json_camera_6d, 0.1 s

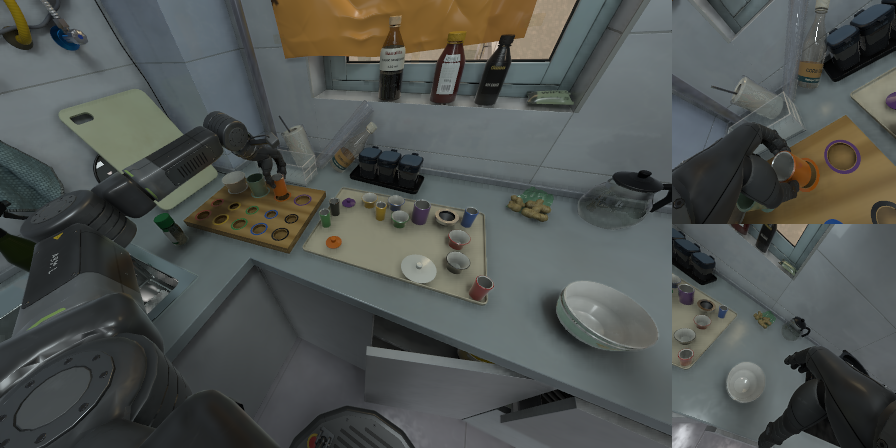R 429 60 199, 8 71 70, 52 -63 58, 96, tips 15 -12 123, 21 106 124, 4 106 125, -13 107 122, -28 104 102. L -187 -140 708, 9 71 69, -28 69 -67, 37, tips 15 -21 124, 23 -73 126, 7 -73 125, -10 -42 56, -22 -42 51. Base. Head 32 37. Camera 1272, -8 -71 -70
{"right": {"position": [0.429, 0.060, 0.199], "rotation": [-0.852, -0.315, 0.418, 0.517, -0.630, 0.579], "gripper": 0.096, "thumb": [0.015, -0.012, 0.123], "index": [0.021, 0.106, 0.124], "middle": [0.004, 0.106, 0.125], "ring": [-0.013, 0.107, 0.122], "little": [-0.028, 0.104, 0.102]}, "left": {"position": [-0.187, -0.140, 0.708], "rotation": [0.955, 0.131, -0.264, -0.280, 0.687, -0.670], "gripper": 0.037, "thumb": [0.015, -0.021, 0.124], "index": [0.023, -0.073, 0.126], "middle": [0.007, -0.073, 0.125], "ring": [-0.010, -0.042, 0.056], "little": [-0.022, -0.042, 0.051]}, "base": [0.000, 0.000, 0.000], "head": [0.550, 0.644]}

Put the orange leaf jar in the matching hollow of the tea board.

{"right": {"position": [0.429, 0.060, 0.199], "rotation": [-0.852, -0.316, 0.417, 0.517, -0.631, 0.579], "gripper": 0.096, "thumb": [0.015, -0.012, 0.123], "index": [0.021, 0.106, 0.124], "middle": [0.004, 0.106, 0.125], "ring": [-0.013, 0.107, 0.122], "little": [-0.028, 0.104, 0.102]}, "left": {"position": [-0.185, -0.137, 0.711], "rotation": [0.956, 0.129, -0.263, -0.278, 0.687, -0.671], "gripper": 0.022, "thumb": [0.016, -0.035, 0.121], "index": [0.023, -0.067, 0.125], "middle": [0.006, -0.065, 0.123], "ring": [-0.011, -0.042, 0.056], "little": [-0.021, -0.041, 0.052]}, "base": [0.000, 0.000, 0.000], "head": [0.549, 0.644]}
